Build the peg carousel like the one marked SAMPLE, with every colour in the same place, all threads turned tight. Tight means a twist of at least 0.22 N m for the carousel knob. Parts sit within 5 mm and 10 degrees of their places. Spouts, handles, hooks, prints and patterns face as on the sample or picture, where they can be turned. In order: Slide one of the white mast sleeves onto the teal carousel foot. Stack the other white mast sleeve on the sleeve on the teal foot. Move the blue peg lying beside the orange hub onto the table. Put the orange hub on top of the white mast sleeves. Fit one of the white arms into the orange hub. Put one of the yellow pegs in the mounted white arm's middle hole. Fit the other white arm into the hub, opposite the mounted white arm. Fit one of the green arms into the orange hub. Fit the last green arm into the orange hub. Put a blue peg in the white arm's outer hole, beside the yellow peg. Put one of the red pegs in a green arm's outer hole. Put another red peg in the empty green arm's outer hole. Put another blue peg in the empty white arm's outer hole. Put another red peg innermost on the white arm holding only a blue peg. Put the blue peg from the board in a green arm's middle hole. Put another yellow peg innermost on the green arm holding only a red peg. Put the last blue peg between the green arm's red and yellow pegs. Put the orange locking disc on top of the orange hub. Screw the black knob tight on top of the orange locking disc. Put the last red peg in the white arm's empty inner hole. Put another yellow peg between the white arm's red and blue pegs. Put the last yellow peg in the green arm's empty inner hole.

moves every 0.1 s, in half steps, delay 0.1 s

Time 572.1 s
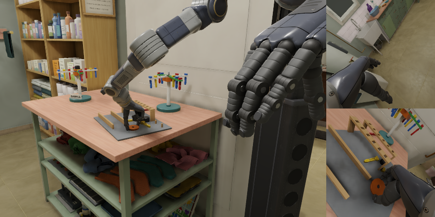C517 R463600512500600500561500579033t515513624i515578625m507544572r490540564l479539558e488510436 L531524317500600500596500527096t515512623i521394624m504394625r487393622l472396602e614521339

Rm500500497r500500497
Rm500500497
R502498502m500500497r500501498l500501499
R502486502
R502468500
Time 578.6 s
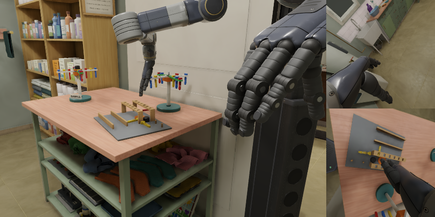C517 R493560545565573524425566500030t555604574i526644597m504654602r482645597l460623585e469497461 L531524317500600500596500527096t515512623i521394624m504394625r487393622l472396602e614521340

R508516492503468484500
R508516490503470484500
R508516492503472484500
R508514494502474486500
R506510496502480490500
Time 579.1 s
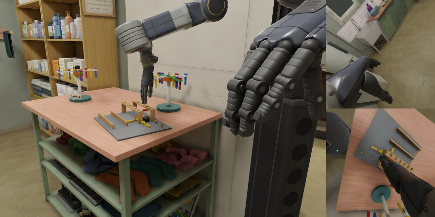C517 R495564543566561545440578483030t555604574i526644597m504654602r482645597l460623585e475503453 L531524317500600500596500527096t515512623i521394624m504394625r487393622l472396602e614521340

R504506498502488494500
R504504500500496498500
hold
R502500500
hold
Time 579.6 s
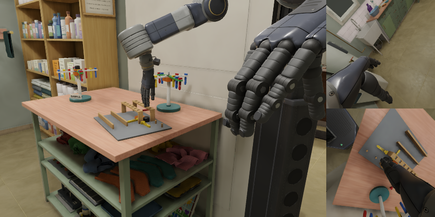C517 R495565542564558550445580479030t555604574i526644597m504654602r482645597l460623585e476505451 L531524317500600500596500527096t515512623i521394624m504394625r487393622l472396602e614521340

R500500502498500500500
R494502510494500496500
R489504516490500490500
R485508525488500486500
R481510529484498487500
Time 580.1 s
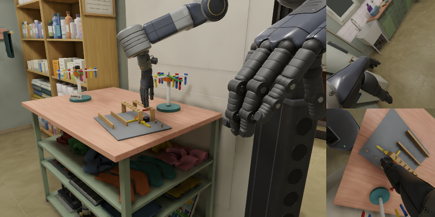C517 R493566545568557546450582473030t555604574i526644597m504654602r482645597l460623585e473505458 L531524317500600500596500527096t515512623i521394624m504394625r487393622l472396602e614521340

R481508529481498485500e480492563
R481508529481500485500e482490565
R481508529483500485500
R483510529483500485500
R483512527483500485500
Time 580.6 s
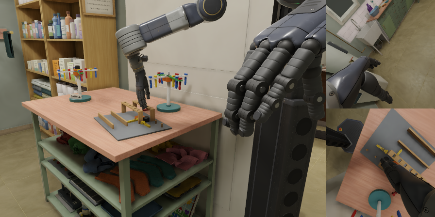C517 R487568553576553537462583458030t555604574i526644597m504654602r482645597l460623585e470504476 L531524317500600500596500527096t515512623i521394624m504394625r487393622l472396602e614521340

R487518522486500486500
R494530512490498492500
R504540502
R508544496
R510536490
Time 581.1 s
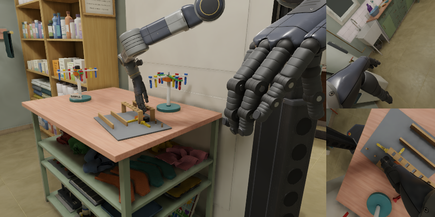C517 R486577555579551534468582452030t555604574i526644597m504654602r482645597l460623585e472508485 L531523317500600500596500527096t515512623i521394624m504394625r487393622l472396602e614521340

R513520484e502506486
R513506480
R515500475
R515498475
R513498480
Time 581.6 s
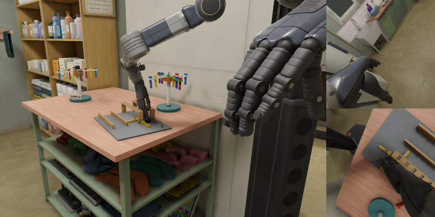C517 R490580549579551534468582452030t555604574i526644597m504654602r482645597l460623585e472509479 L531524317500600500596500527096t515512623i521394624m504394625r487393622l472396602e614521340

R511498484
R508500492
hold
hold
R504498494
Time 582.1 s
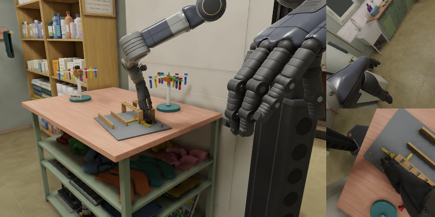C517 R491580547579551534468582452030t555604574i526644597m504654602r482645597l460623585e472510476 L531524317500600500596500527096t515512623i521394624m504394625r487393622l472396602e614521340

R510498486
R511500482
R513500480500502498500
R513500478e499496480
R513496480
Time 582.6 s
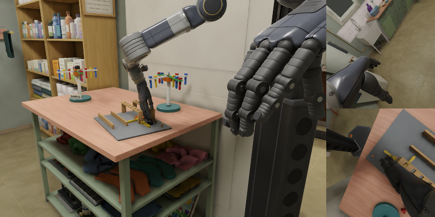C517 R494580542580550533468582452030t555604574i526644597m504654602r482645597l460623585e473510471 L531524317500600500596500527096t515512623i521394624m504394625r487393622l472396602e614521340

R510482486
R506464494
R502446500
R500438502
R500446504
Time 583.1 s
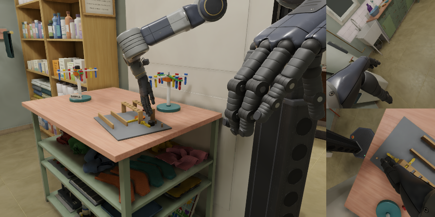C517 R494569540580551533468582452030t555604574i526644597m504654602r482645597l460623585e471506467 L531524317500600500596500527096t515512623i521394624m504394625r487393622l472396602e614521340

R502462504
R502480502e494486500
hold
hold
hold
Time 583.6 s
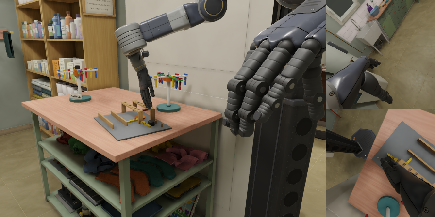C517 R494564540580550533468582452030t555604574i526644597m504654602r482645597l460623585e470503466 L531524317500600500596500527096t515512623i521394624m504394625r487393622l472396602e614521340

hold
R506502502498502504500
R512506504496504510500
R522510503495508518500
R532512503493510524500
R536514505491512528500
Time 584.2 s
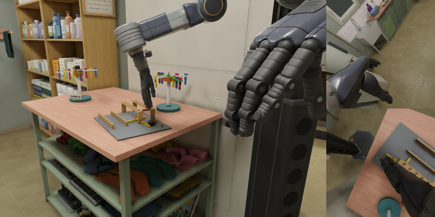C517 R498566540576559528458577451030t555604574i526644597m504654602r482645597l460623585e469501470 L531524317500600500596500527096t515512623i521394624m504394625r487393622l472396602e614521340

R536516505491512530500
R538518505491512530500
R538518505491514530500e494484558
R538518505489514530500e496484566
R538518505491512530500e502492570
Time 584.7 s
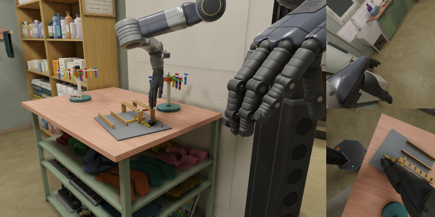C517 R506571541560578515435559452030t555604574i526644597m504654602r482645597l460623585e467498480 L531524317500600500596500527096t515512623i521394624m504394625r487393622l472396602e614521340

R538518505491512530500e508498576
R536518505491512530500e515502578
R532522509495514530500e523506579
R526528513497514532500e529508579
R519534515497512532500e535512577
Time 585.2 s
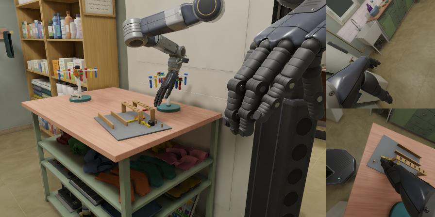C517 R514577542536593503416534458030t555604574i526644597m504654602r482645597l460623585e471497501 L531523317500600500596500527096t515512623i521394624m504394625r487393622l472396602e614521340

R513536520499512532500
R509538524503514530500
R503540526503514530500
R501542524503512532500
R501542524505512532500e556522554
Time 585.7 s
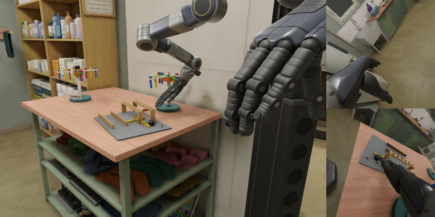C517 R516588548504600501405504470030t555604574i526644597m504654602r482645597l460623585e485504523 L531523317500600500596500527096t515512623i521394624m504394625r487393622l472396602e614521340

R503542526505514532500
R503542526505514532500e561536536
R501544524505512530500e563550520
R499544524503512530500e565548516
R487544524503512528500e556548504
